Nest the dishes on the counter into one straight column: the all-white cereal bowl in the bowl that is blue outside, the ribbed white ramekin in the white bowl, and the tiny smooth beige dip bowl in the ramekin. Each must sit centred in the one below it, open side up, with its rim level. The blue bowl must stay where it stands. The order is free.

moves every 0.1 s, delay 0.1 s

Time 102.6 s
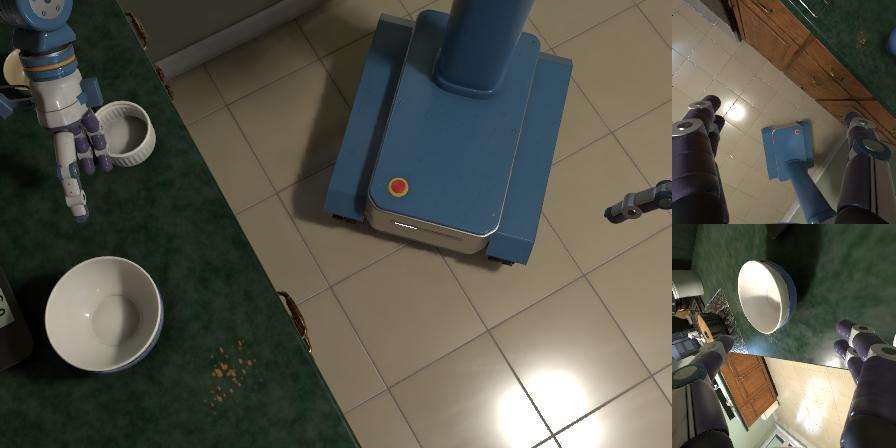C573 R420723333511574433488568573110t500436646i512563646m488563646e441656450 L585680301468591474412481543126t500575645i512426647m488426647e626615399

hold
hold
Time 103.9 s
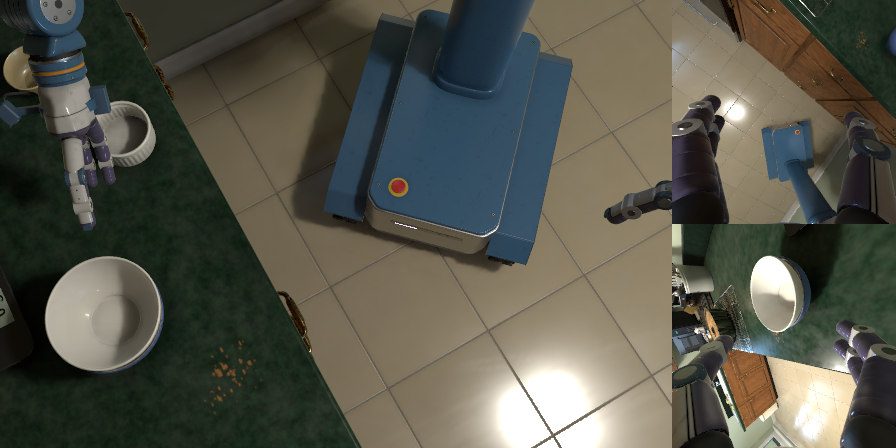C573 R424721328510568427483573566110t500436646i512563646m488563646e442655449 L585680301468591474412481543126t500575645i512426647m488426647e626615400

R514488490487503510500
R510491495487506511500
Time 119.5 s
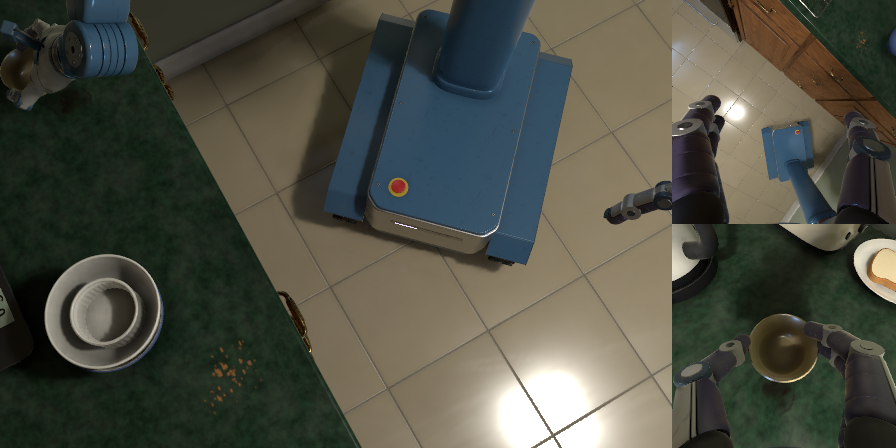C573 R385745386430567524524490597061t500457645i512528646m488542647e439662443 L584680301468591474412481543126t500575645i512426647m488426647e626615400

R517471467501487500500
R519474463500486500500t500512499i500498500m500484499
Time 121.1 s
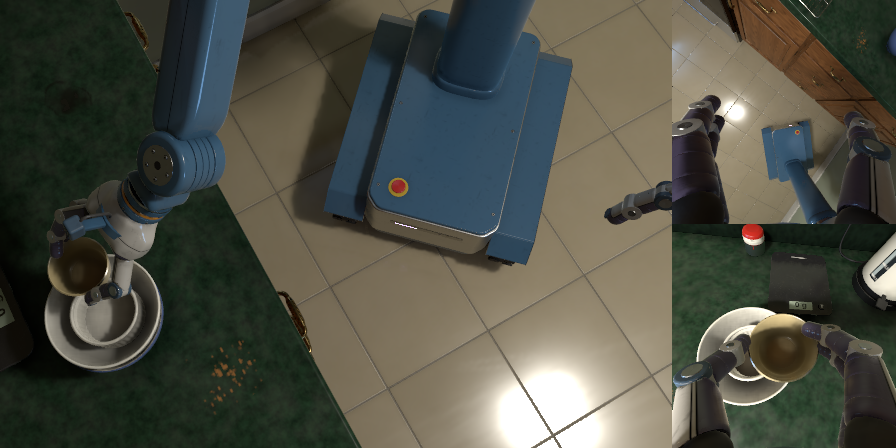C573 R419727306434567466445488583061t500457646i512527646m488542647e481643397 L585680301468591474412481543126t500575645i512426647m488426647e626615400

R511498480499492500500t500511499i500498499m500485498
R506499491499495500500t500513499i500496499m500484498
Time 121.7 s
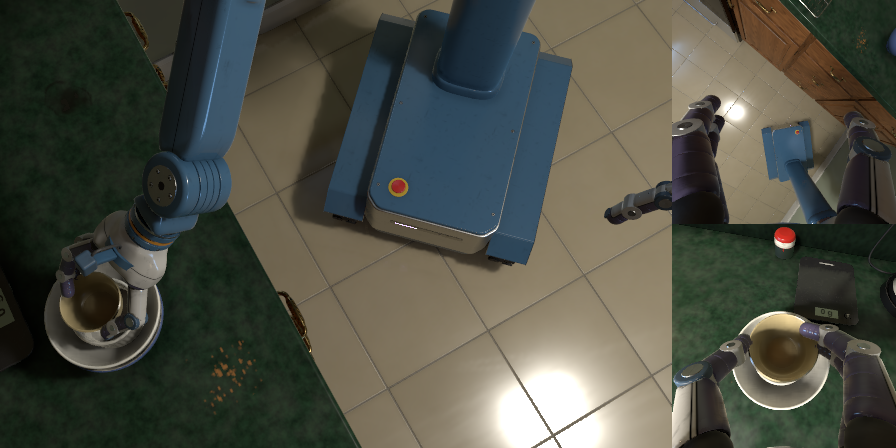C573 R423727297439568459437489577059t500457646i512524645m488542647e483646392 L585680301468591474412481543126t500575645i512426647m488426647e626615400

R500510505t500506500i500504501
R500520505m500488499
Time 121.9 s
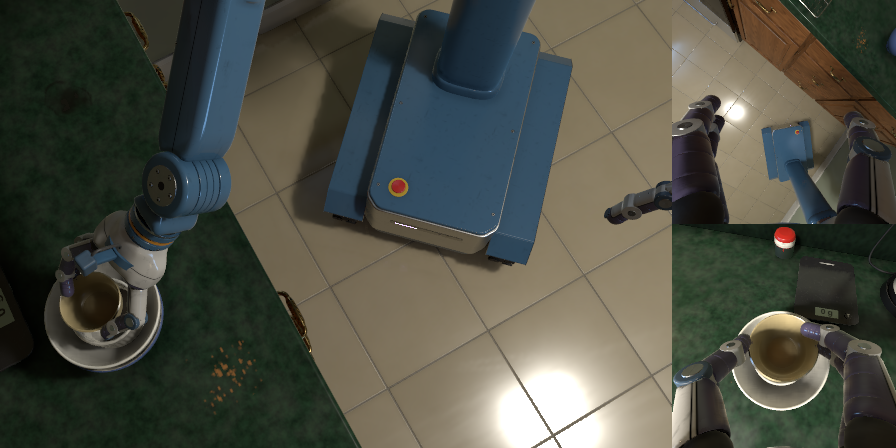C573 R423727297439567459437489577060t500457646i512526646m488542647e483646392 L585680301468591474412481543126t500575645i512426647m488426647e626615400

R499524505t500508500i500501500m500486499
R499522505t500511499i500497499m500484498
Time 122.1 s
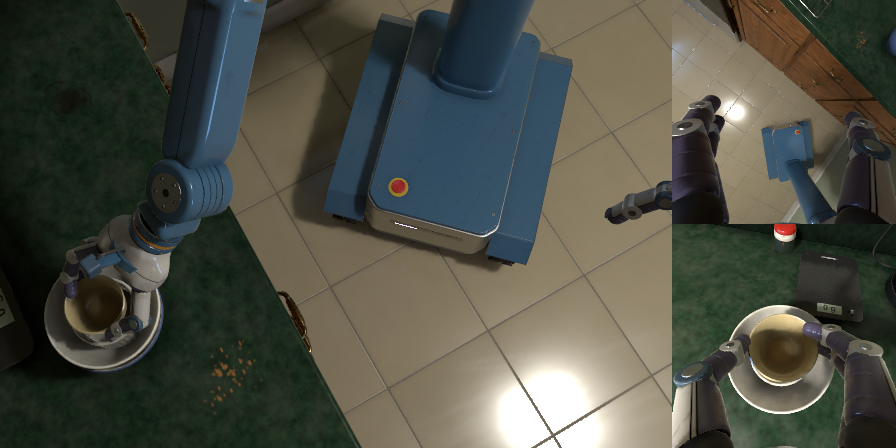C573 R423733297439568459437489577061t500457646i512528646m488542647e483648391 L585680301468591474412481543126t500575645i512426647m488426647e626615400

R500517506t500513499i500496499m500483498
R501511506
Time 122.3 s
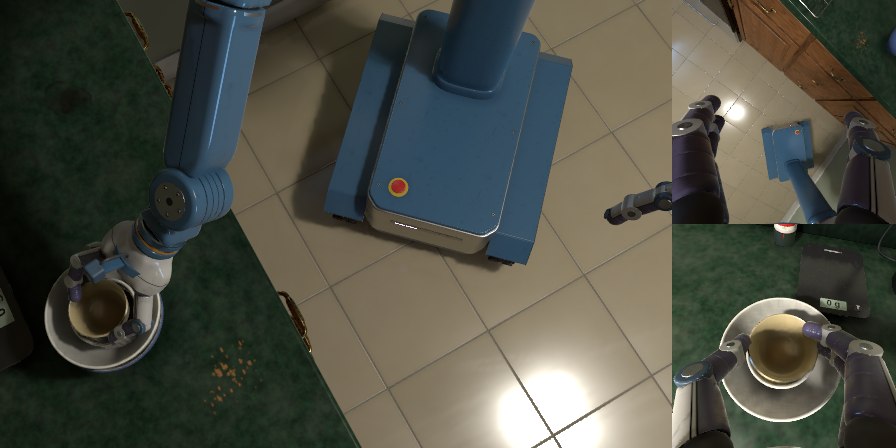C573 R422738297439568459437489577060t500457646i512526646m488541647e482651389 L585680301468591474412481543126t500575645i512426647m488426647e626615400

Rt500512499m500484498
R501500505t500510499i500501500m500486498
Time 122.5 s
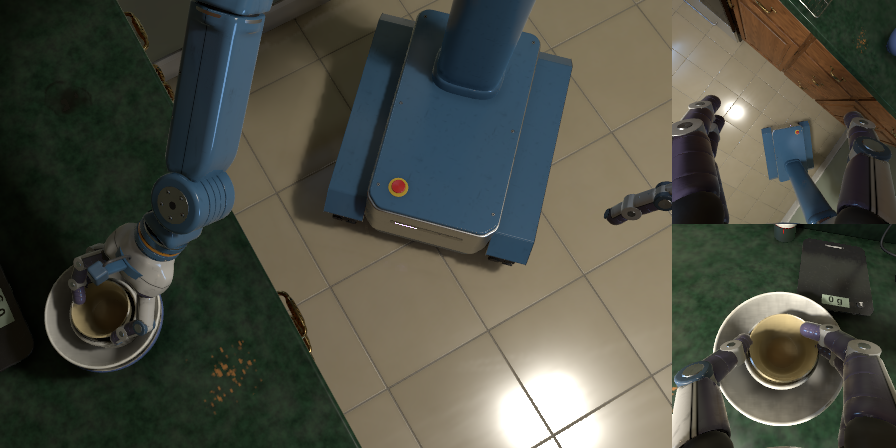C573 R422740297439568459437489577059t500457646i512524645m488542647e482652389 L585680301468591474412481543126t500575645i512426647m488426647e626615400

Rt500508499m500487498
Rt500507500i500503501m500487499
Rt500505499i500502500m500490499
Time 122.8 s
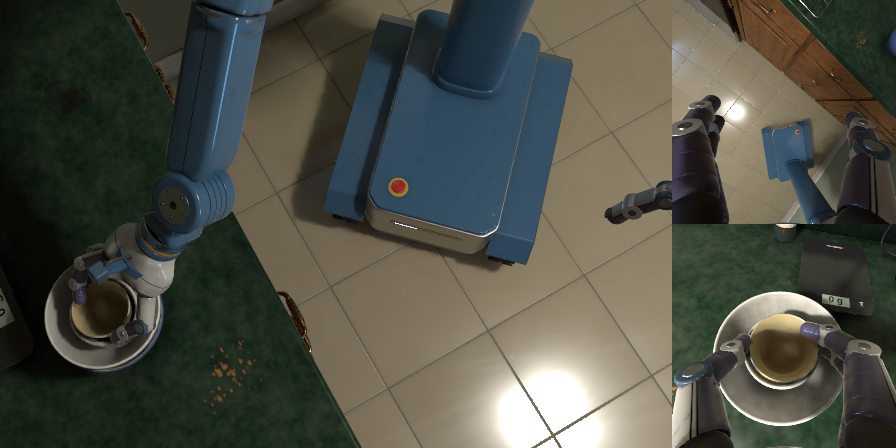C573 R423739297439568459437489577059t500457646i512525645m488542647e482652388 L585680301468591474412481543126t500575645i512426647m488426647e626615400

Rt500502500i500499500m500497500
Rt500499500i500499500m500501500
Rt500497500i500502500m500503500
R501500505t500495500i500505500m500505500
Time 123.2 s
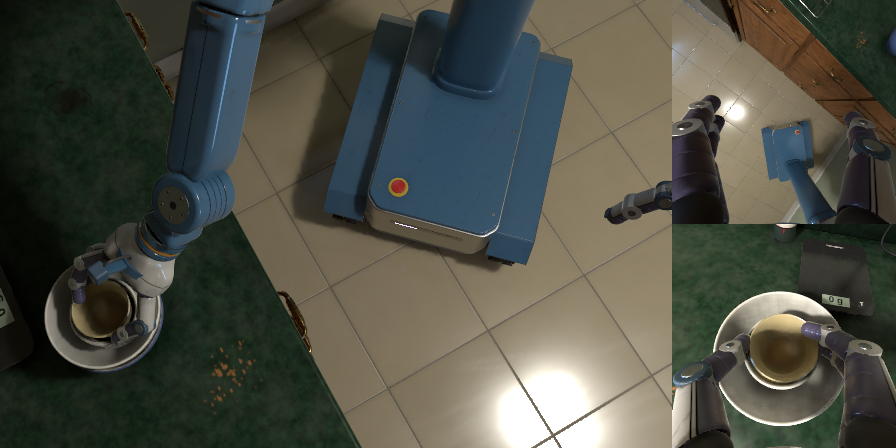C573 R423739297439568459437489577061t500457646i512526645m488543647e482652388 L585680301468591474412481543126t500575645i512426647m488426647e626615400

Rt500482500i500527501m500517500
Rt500479499i500528501m500517499
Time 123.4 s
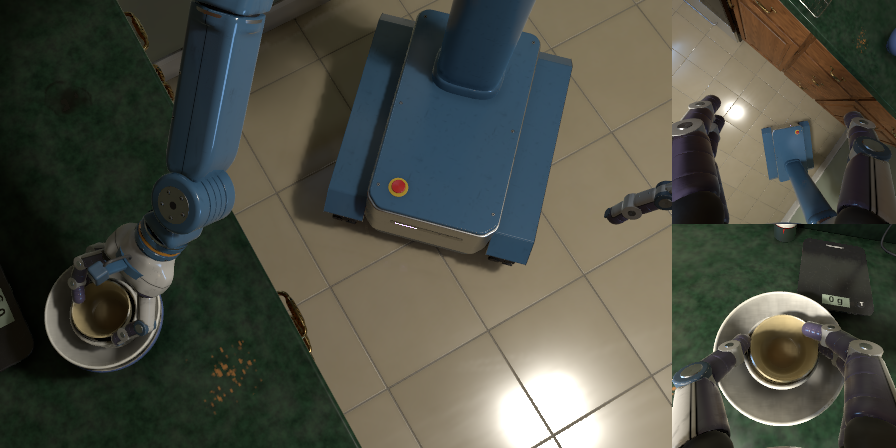C573 R423739297439568459437489577065t500455646i512528646m488546647e482652388 L585680301468591474412481543126t500575645i512426647m488426647e626615400

Rm500508499
Rt500499499i500510499m500499499
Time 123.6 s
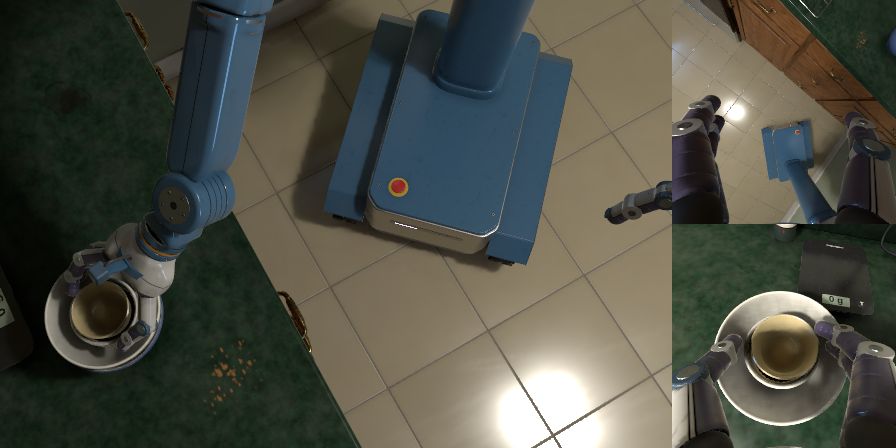C573 R423740297439568459437489577093t500441646i512546647m488557647e482652388 L585680301468591474412481543126t500575645i512426647m488426647e626615400

Rt500504500i500504500m500497500
R501498505t500505500i500502500
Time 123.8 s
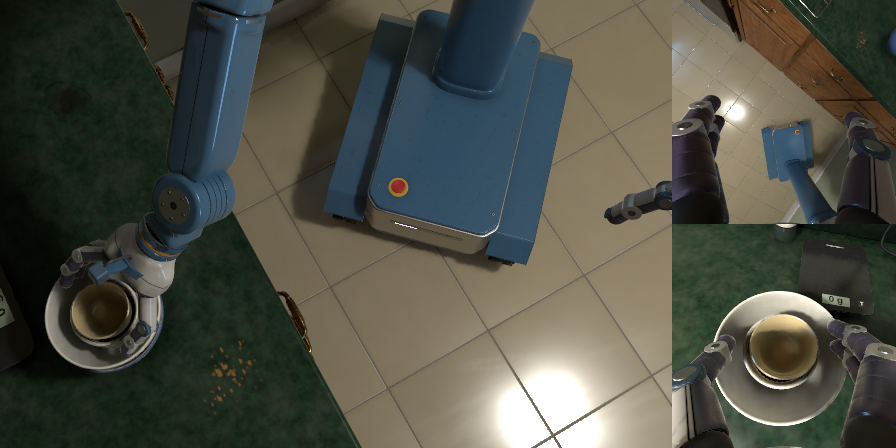C573 R423740297439568459437489577102t500438645i512554647m488558646e482652388 L585680301468591474412481543126t500575645i512426647m488426647e626615400

R503493507
R506486509
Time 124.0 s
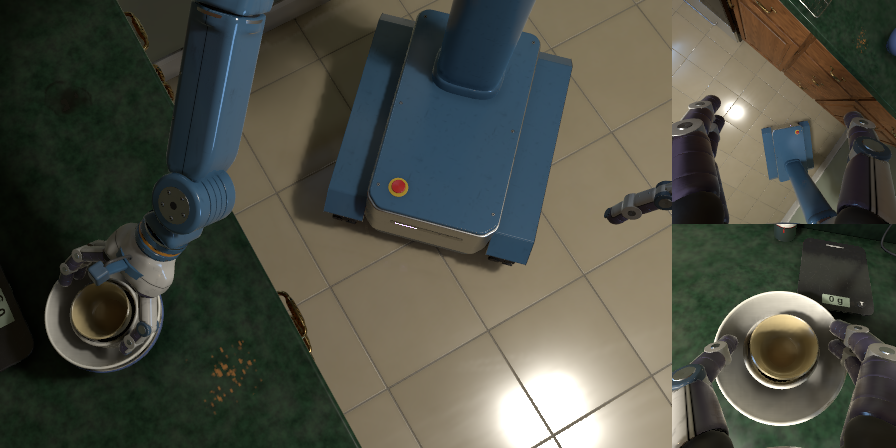C573 R423739297439568459437489577098t500441645i512556647m488557646e482652388 L585680301468591474412481543126t500575645i512426647m488426647e626615400

R511476512
R515469515
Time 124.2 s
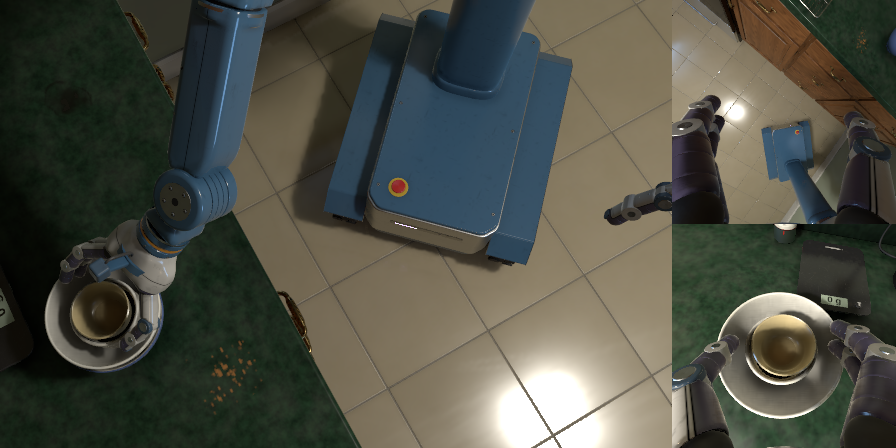C573 R424737298439568459437489577097t500442645i512556647m488557646e483650390 L585680301468591474412481543126t500575645i512426647m488426647e626615400

R518463516
R520461517
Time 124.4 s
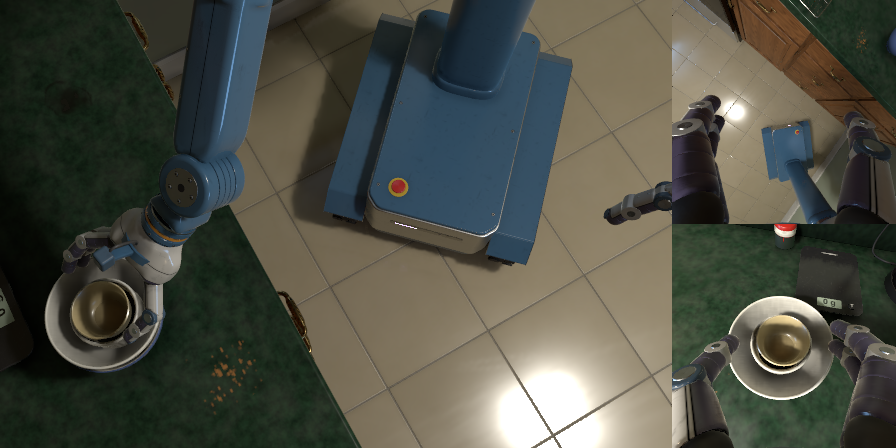C573 R427730300439567459437489577097t500442645i512556647m488557646e485644393 L585680301468591474412481543126t500575645i512426647m488426647e626615400

R518466515
R514474512
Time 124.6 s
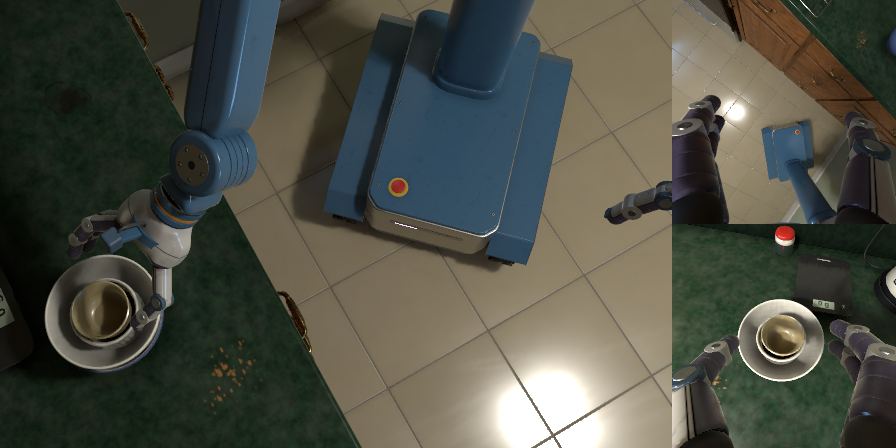C573 R431722303438567459437489577097t500442645i512556647m488557646e489638398 L585680301468591474412481543126t500575645i512426647m488426647e626615400

R507485508
hold
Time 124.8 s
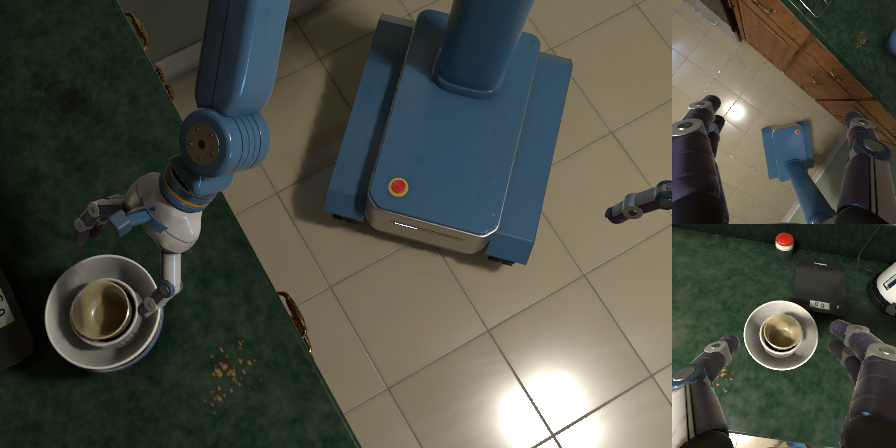C573 R435716305438567459437489577097t500442645i512556647m488557646e491634401 L585680301468591474412481543126t500575645i512426647m488426647e626615400

hold
hold
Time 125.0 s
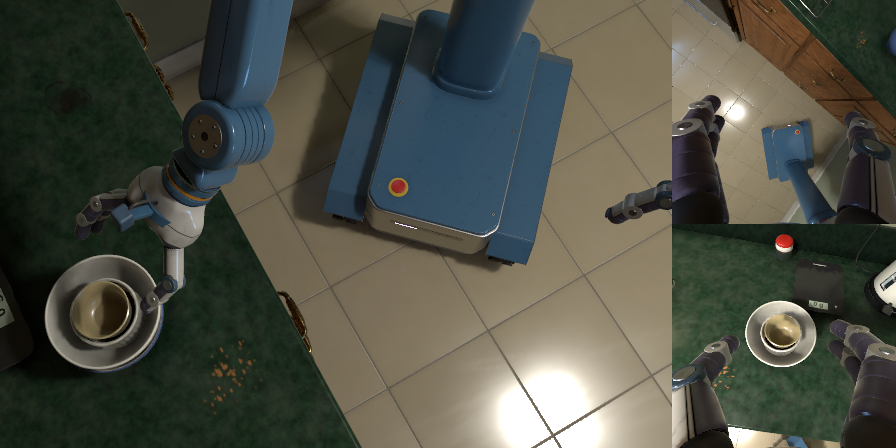C573 R435714305438567459437489577097t500442645i512556647m488557646e492633402 L585680301468591474412481543126t500575645i512426647m488426647e626615400

R500499503499500501500
hold
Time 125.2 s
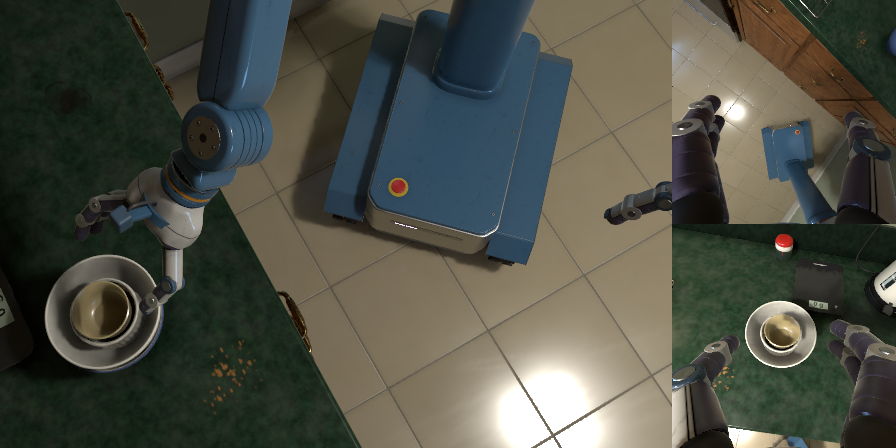C573 R435715305439568459437489577097t500442645i512556647m488557646e492633401 L585680301468591474412481543126t500575645i512426647m488426647e626615400

R501499504
hold
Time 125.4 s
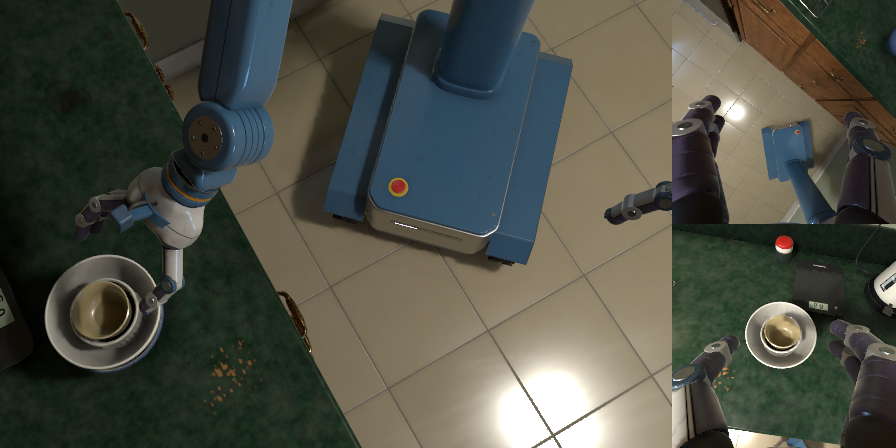C573 R435714305438567459437489577097t500442645i512556647m488557646e492633402 L585680301468591474412481543126t500575645i512426647m488426647e626615400

hold
hold
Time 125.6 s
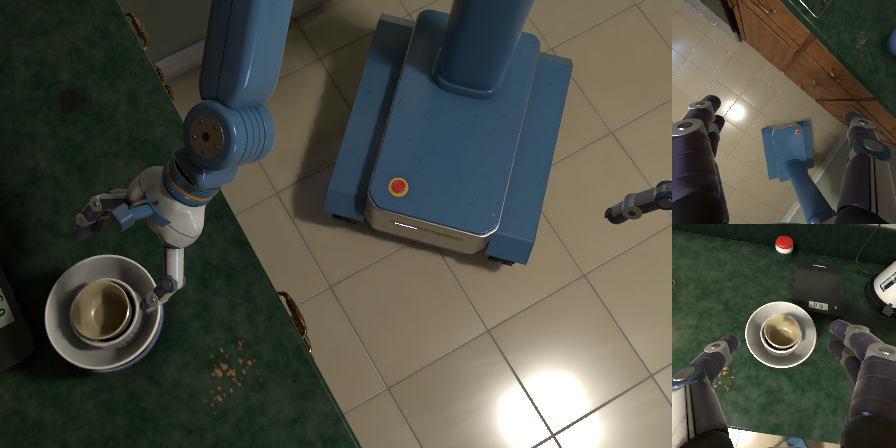C573 R435714305438567459437489577097t500442645i512556647m488557646e492633402 L585680301468591474412481543126t500575645i512426647m488426647e626615400

hold
hold
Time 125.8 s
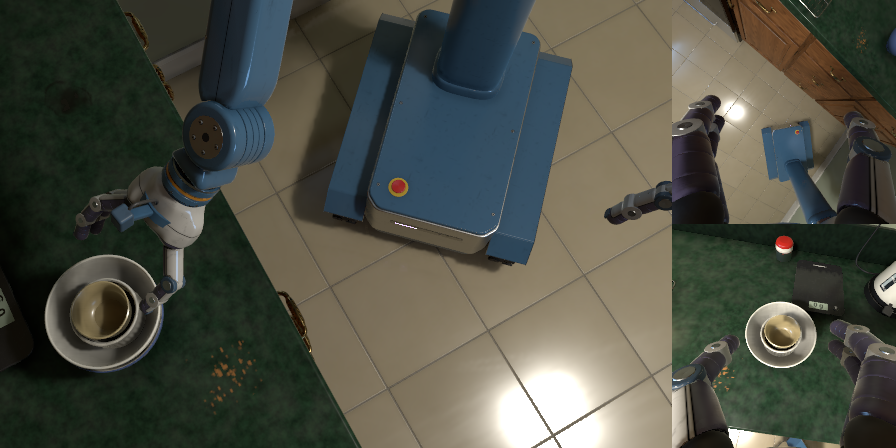C573 R435715305438567459437489577097t500442645i512556647m488557646e492633402 L585680301468591474412481543126t500575645i512426647m488426647e626615400

hold
hold
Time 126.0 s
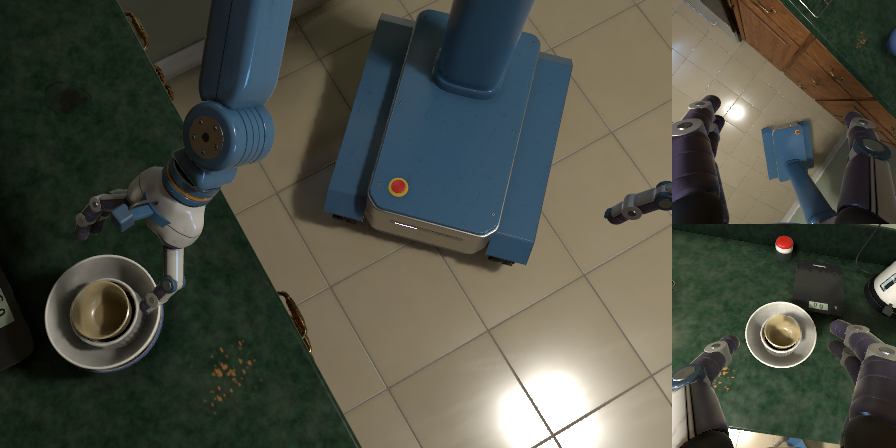C573 R435715305438567459437489577097t500442645i512556647m488557646e492633402 L585680301468591474412481543126t500575645i512426647m488426647e626615400

hold
hold
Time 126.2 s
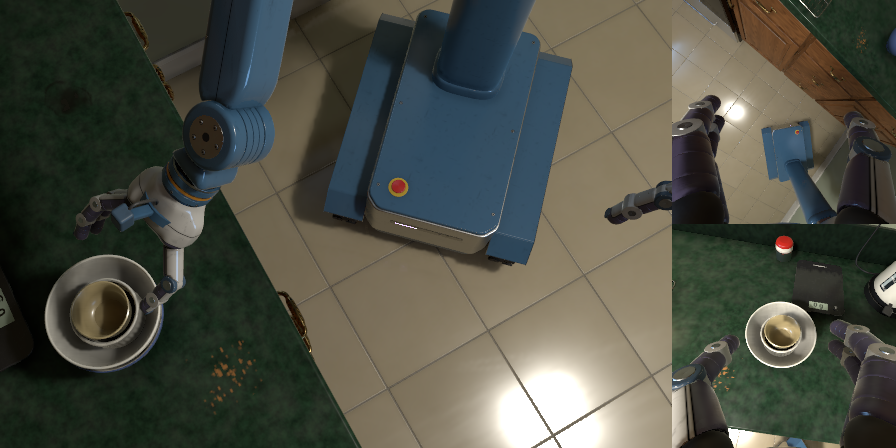C573 R435715305438567459437489577097t500442645i512556647m488557646e492633402 L585680301468591474412481543126t500575645i512426647m488426647e626615400

done
